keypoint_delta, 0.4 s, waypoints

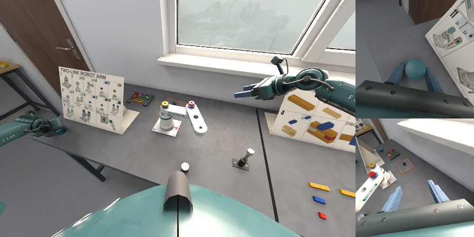R 281 303 467, -54 59 60, 74 -1 67, 68. L -653 527 440, -33 79 52, 84 -1 55, 52. Base. Head 0 45. Camera 551, 0 71 71, 100 0 0

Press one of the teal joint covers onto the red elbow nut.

R500500500 L500497500490500493510500507 B500500500
